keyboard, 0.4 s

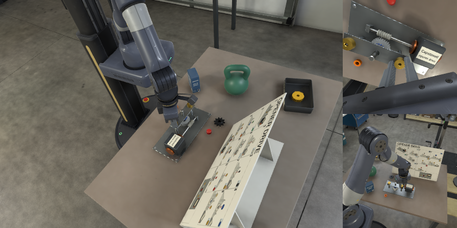R -111 724 541, -1 100 0, 7 0 -100, 22. Base. Camera 1541, -13 77 62, 99 17 0

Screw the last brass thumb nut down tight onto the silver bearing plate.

> e47 x22
